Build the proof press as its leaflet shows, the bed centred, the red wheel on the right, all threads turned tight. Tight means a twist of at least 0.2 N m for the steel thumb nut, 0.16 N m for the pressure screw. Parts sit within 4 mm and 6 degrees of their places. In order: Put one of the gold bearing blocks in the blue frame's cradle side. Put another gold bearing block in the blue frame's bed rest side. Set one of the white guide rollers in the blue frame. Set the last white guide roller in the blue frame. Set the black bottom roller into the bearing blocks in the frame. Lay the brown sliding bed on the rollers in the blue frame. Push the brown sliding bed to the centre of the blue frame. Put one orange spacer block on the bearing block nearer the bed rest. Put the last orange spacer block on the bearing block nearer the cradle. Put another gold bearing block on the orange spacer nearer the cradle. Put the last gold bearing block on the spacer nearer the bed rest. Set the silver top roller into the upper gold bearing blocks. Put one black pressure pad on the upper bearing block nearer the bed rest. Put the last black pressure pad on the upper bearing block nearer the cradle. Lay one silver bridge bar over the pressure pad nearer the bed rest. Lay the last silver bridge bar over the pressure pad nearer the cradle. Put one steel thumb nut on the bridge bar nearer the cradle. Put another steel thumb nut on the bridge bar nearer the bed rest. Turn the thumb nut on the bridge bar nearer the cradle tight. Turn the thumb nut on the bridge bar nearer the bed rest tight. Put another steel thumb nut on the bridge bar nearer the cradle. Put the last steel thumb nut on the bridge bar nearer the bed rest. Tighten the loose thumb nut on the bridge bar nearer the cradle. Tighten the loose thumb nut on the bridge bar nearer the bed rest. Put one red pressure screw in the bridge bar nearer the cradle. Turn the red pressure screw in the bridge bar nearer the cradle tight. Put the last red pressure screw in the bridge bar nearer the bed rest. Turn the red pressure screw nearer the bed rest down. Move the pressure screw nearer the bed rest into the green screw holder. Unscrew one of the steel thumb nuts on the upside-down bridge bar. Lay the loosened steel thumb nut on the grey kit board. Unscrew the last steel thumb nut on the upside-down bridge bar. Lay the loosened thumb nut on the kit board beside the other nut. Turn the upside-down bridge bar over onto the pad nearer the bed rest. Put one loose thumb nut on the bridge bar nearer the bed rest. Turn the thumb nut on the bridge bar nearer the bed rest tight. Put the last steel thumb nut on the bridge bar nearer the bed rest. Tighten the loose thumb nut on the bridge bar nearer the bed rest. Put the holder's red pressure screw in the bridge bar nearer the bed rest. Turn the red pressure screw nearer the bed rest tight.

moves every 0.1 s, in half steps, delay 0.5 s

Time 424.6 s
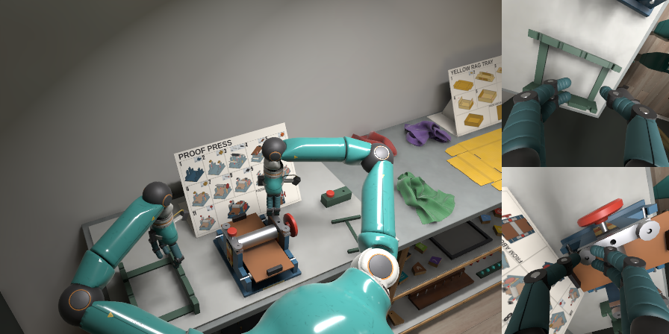C539 R518756512500600500515500401014t500484644i512515645m488516646e592704508 L443750456501600500571499430042t500530646i512471646m488471646e410712393

R500498496501382498500e498508504
R500498496501384498500t500522489
R502498496501384498500
R502498496499382497500
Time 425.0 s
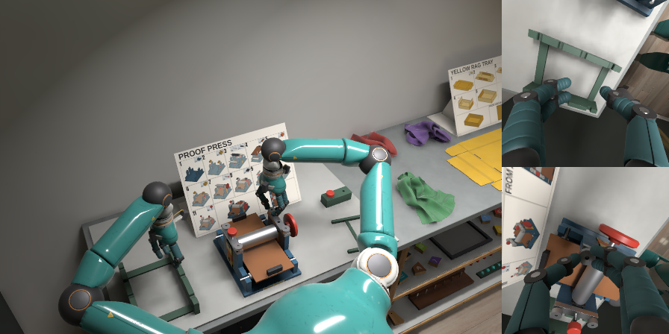C539 R517756512500600500586500450014t500485644i512515646m488516646e592707510 L443750456501600500571499430042t500530646i512471646m488471646e410712393

R503498499499382497500e500512504
R503498499500384500500
R503498499500384500500
R503498499501382498500e498510504
